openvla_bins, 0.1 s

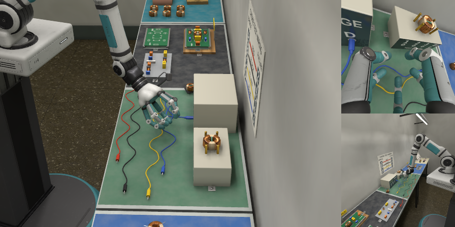R -4 21 1671, 64 77 -3, -71 57 -41, 55, tips 0 -36 146, 34 -11 147, 21 29 146, -21 29 146, -34 -11 147. Base. Camera 1037, -1 -83 -55

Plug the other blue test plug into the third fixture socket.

127 137 118 130 146 143 90 128 128 128 128 128 128 128 128 128 128 128 128 128 128 128 128 128 128
